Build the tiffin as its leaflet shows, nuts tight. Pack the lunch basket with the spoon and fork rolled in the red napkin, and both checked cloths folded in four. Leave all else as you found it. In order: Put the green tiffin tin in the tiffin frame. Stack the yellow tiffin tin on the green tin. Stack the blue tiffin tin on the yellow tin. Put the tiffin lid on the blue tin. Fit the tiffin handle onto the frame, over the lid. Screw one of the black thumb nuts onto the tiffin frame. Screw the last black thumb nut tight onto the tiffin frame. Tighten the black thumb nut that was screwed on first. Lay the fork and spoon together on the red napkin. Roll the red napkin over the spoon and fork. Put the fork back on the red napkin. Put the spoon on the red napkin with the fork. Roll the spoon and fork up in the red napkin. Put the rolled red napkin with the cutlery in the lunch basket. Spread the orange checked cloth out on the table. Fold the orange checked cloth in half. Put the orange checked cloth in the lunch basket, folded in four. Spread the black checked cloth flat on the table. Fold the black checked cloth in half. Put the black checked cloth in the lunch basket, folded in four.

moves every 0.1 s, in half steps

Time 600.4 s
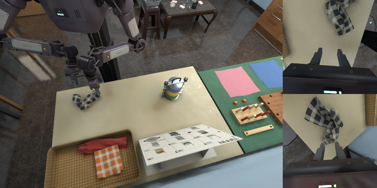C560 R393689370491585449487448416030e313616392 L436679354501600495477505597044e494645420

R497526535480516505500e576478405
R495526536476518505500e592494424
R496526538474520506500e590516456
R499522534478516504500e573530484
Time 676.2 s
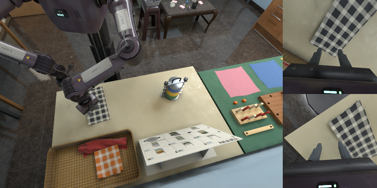C560 R392694360504600500597496478048e324591368 L430694327503600502564497577048e490596348

R500486487500526504500 L528488526499474503500
R498488487500526504500 L528488526496476502500
R498488487500524504500 L528486524496476502500
R501488488500524504500 L526488525497474504500
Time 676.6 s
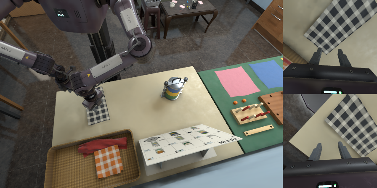C560 R392692357501600500591500459048e325591367 L436691332501600500548500588048e500596352

R509492487499526503500 L515494526499474503500
R517496485500528500500e518502491 L502498526500472500500
R519500484500528500500e520502490 L494498525500472500500
R519500484500528500500 L494498525500472500500
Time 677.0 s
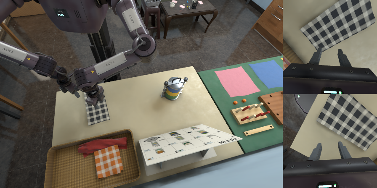C560 R395691353500600500581500441048e329592365 L437691337500600500528500596048e504597354

R522500485500530500500 L497498526500472500500e496496497
R522498485500530500500 L495498527500472500500e495488494
R519498484500528500500 L494498525500470500500e496494496
R521498483499528498500 L496500524500470500500
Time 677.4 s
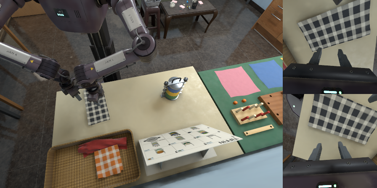C560 R400691349500600500565500424048e333594364 L436691342500600500505500600048e504596354

R521498483500528500500 L497500526500472500500
R520498486500528500500 L497498526500472500500e497500499
R522500485498528501500 L497498526500472500500e492488493
R522500485498528501500 L494498525500472500500
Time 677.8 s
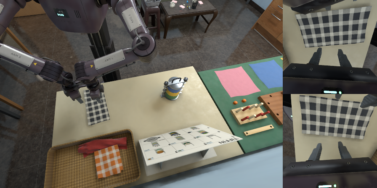C560 R405691345500600500547500412048e338596363 L435691348500600500483500599048e504596354

R519498484500530500500 L495500527500472500500
R517498485500528500500e525498492 L496500524500474500500
R512498492500516500500e514490493 L496498515500484500500
R504498498
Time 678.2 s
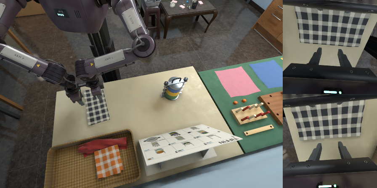C560 R408691342500600500532500405048e343595361 L435691351500600500468500595048e504598354

hold
hold
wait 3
R497498504
hold
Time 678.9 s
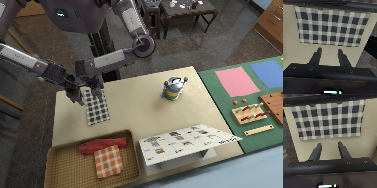C560 R408691343500600500532500405048e342595361 L435691351500600500468500595048e504598354

hold
hold
R499538503 L496538500
R502576504499502498500 L491576500
R500590504 L491588500502502499500
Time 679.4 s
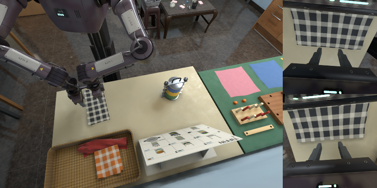C560 R408699343500600500532500405048e344600362 L434700351500600500468500595048e502602355

R499582503497502499500 L493582499
R499554503498502501500 L496554500e481520503
R502524504 L497524504
R501512502 L499510503
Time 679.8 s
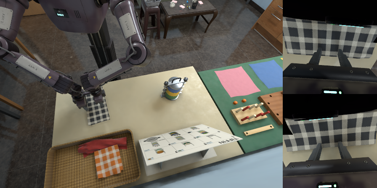C560 R408712343500600500531500405048e348606364 L433712351500600501469500595048e498607356

R499510503 L500510504
R499510503 L498510501
R499510503 L498510501
R499506503
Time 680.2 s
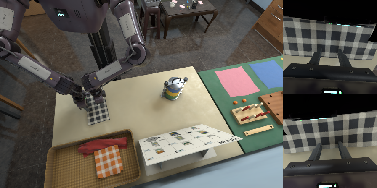C560 R408714343500600500531500405048e348607365 L433714351500600500469500595048e497608356

hold
hold
R499504503500500500493 L501504502500500500494
hold
hold
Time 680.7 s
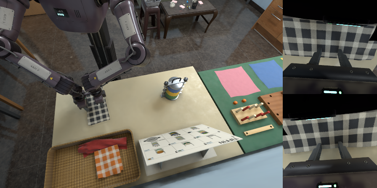C560 R408714343500600500531500405048e348607365 L433714351500600500469500595047e497608356

R499504503499500498504
hold
hold
R498504501500500500497 L501504502500500500496
